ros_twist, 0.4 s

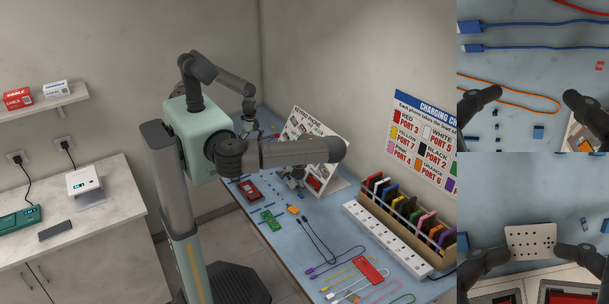R 467 -16 870, 1 28 -96, -11 95 28, 41, tips 0 -31 129, 23 94 137, 0 28 131, -23 97 134. L 438 338 923, 0 1 -100, 100 -1 0, 64, tips 0 41 140, 23 -101 130, 0 -40 141, -23 -103 129. Base. Camera -286 -1141 2066, 29 75 -59, 90 -43 -10

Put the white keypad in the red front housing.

right_twist: {linear: {x: -0.001, y: 0.000, z: 0.019}, angular: {x: 0.00, y: 0.00, z: 0.00}}
right_gripper: {position: 0.026}
right_thumb: {thumb_x: 0.000, thumb_y: 0.000, thumb_z: 0.000}
right_index: {index_x: 0.000, index_y: 0.000, index_z: 0.000}
right_middle: {middle_x: 0.000, middle_y: 0.000, middle_z: 0.000}
right_ring: {ring_x: 0.000, ring_y: 0.000, ring_z: 0.000}
left_twist: {linear: {x: 0.000, y: 0.000, z: 0.000}, angular: {x: 0.00, y: 0.00, z: 0.00}}
left_gripper: {position: 0.063}
left_thumb: {thumb_x: 0.000, thumb_y: 0.000, thumb_z: 0.000}
left_index: {index_x: 0.000, index_y: 0.000, index_z: 0.000}
left_middle: {middle_x: 0.000, middle_y: 0.000, middle_z: 0.000}
left_ring: {ring_x: 0.000, ring_y: 0.000, ring_z: 0.000}
cmd_vel: {linear: {x: 0.000, y: 0.000}, angular: {z: 0.000}}
